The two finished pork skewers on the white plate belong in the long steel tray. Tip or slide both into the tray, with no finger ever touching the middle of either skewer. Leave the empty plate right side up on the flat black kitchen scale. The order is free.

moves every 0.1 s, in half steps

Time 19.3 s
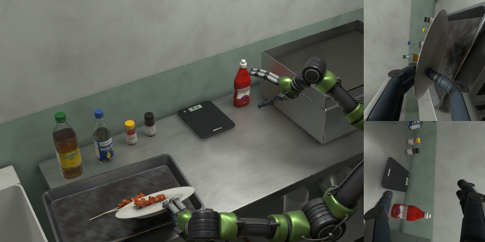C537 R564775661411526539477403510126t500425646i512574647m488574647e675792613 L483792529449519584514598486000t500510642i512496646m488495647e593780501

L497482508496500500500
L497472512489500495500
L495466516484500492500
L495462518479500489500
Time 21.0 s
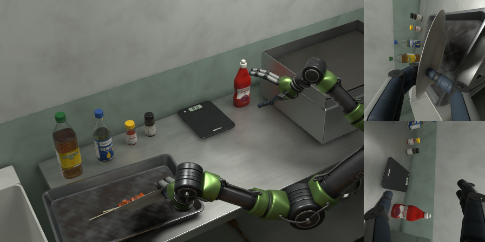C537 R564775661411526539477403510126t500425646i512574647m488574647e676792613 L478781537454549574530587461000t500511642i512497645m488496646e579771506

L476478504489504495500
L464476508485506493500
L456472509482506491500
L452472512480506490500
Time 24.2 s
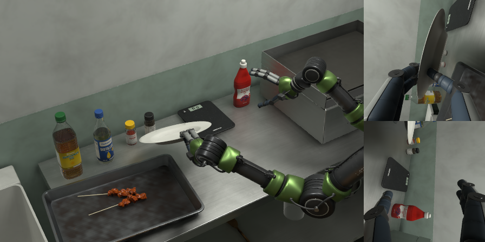C537 R564775661411526539477403510126t500425646i512574647m488574647e676792613 L497782603461512591510599491000t500513643i512498645m488497645e596781525

L576534618526502512500
L576536618524502511500
L576538618524502511500
L574544617523502508500
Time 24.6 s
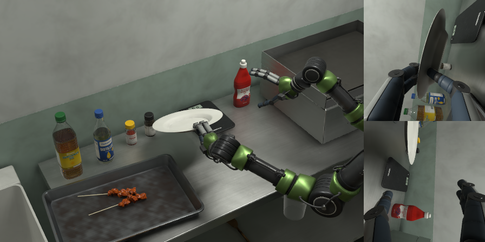C537 R564775662411526539477403510126t500425646i512574647m488574647e675792613 L509788623461499592505600503000t500513643i512498645m488497645e605784529

L571546615523502508500
L569552614521502509500
L567558613519504508500
L565564609516504508500
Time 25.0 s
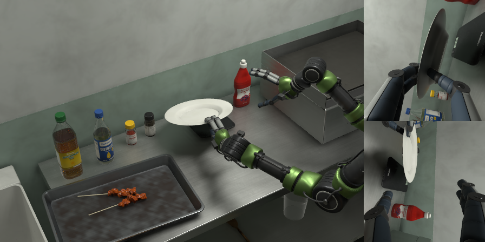C537 R564775662411526539477403510126t500425646i512574647m488574647e675792613 L520796642463488592501599513000t500513643i512498645m488497645e608784534

L560570603517502506500
L548570588513502506500
L538570570511500505500
L523560549
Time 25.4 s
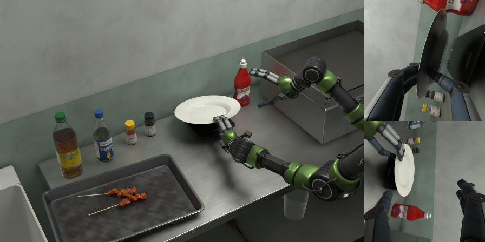C537 R564775662411526539477403510126t500425646i512574647m488574647e675792613 L528808657465481592499598520000t500513643i512498645m488497645e607780542

L515550531505500503500
L508536517502502501500t500481492
L505522508496502500500
L505506503489502498500
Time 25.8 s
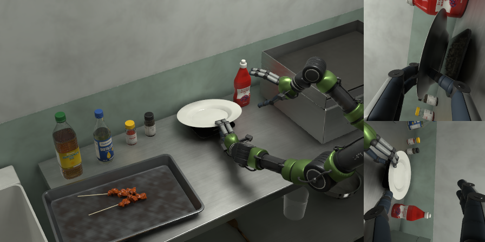C537 R564775662411526539477403510126t500425646i512574647m488574647e675792613 L529816662465481592499598520000t500513643i512498645m488497645e604777548

L504496500482502495500
L504492498473504494500
L503494495466504494500
L503498492461504494500
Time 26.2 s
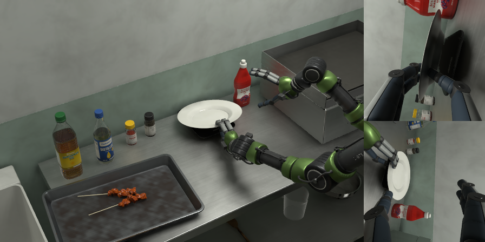C537 R564775662411525539477403510126t500425646i512574647m488574647e675792613 L530816662466496594502600506000t500513643i512499644m488499644e605777547

L501504491457502493500
L502510489455502492500m500526479
L502512489454500489500
L502516489454500487500
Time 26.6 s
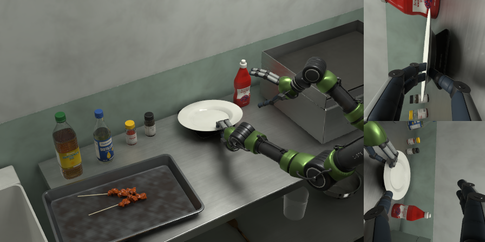C537 R564775662411526539477403510126t500425646i512574647m488574647e675792613 L530819661468520593507598481000t500514643i512500643m488501642e604776549

L501518491454500487500m500524481
L501524491453500484500
L503524492455500485500
L504520493463500488500t500478490i500523482m500522483
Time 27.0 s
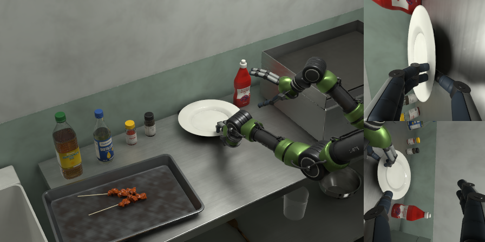C537 R564775662411526539477403510126t500425646i512574647m488574647e675792613 L530823660471546584515589457000t500516645i512503641m488503640e600770555

L504514493472500491500
Lt500474487i500520485m500519486
L503510492491500496500
hold
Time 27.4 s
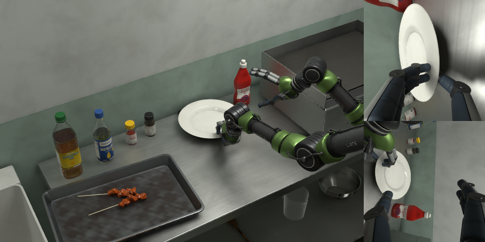C537 R565775662411525539477403510126t500425646i512574647m488574647e675792613 L530824660473555579518583447000t500518646i512504640m488504640e597766560

Lt500473487i500519485m500518487
Lt500469481i500512494m500511495
L504510493
L503510495497500498500t500473484i500509496m500508497
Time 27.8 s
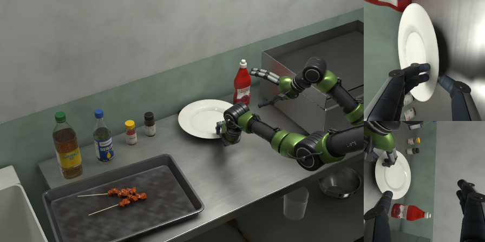C537 R564775662411525539477403510126t500425646i512574647m488574647e675792613 L530824659473556578518583447000t500517645i512503641m488503640e597766560

L504508498t500487493i500494502m500494502
L504506498t500504499i500478505m500478505
L504502498t500511500i500474505m500474505
L501492498t500516502i500473504m500473504
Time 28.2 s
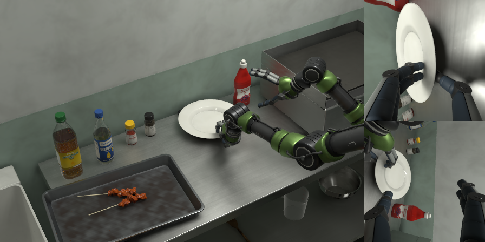C537 R564775662411526539477403510126t500425646i512574647m488574647e675792613 L530825659473558577519582446014t500518644i512487645m488487645e597766560

L502488497t500511502i500485502m500485502
L503490492t500504501i500494501m500494501
L506494487
L509494475t500499500i500501500m500501500
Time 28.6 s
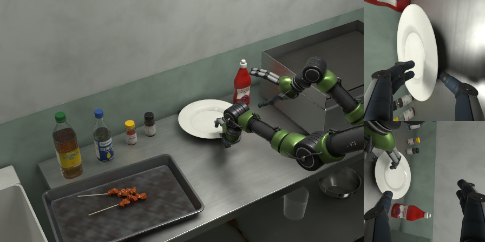C537 R564775662411525539477403510126t500425646i512574647m488574647e675792613 L531824659473558577519582446039t500528645i512472647m488473647e597766559

L514492459
L519488445
L524486434
L526482426505500503500
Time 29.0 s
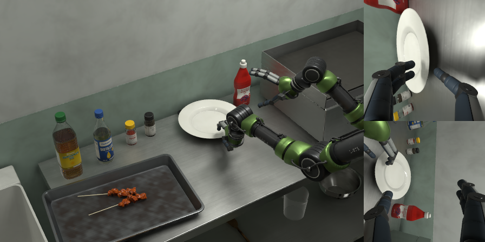C537 R564775662411526539477403510126t500425646i512574647m488574647e675792613 L533823652473558577519582446038t500528645i512473647m488473647e601773553

L529476419514500504500
L529468414523500508500
L531456413531500511500
L528452423530500510500
